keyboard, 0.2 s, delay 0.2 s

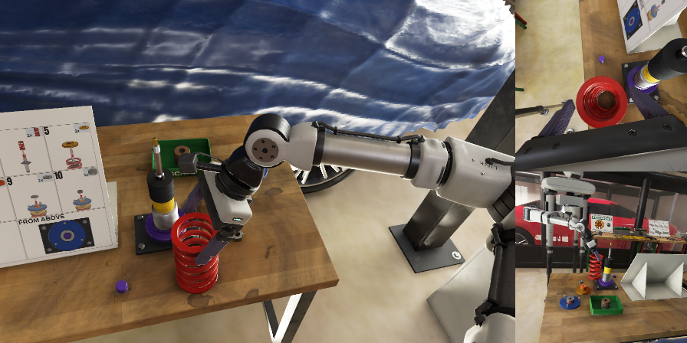R -55 546 360, -48 86 -17, -34 0 94, 99. Camera 1446, 7 73 68, 99 -10 0

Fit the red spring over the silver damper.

> x30
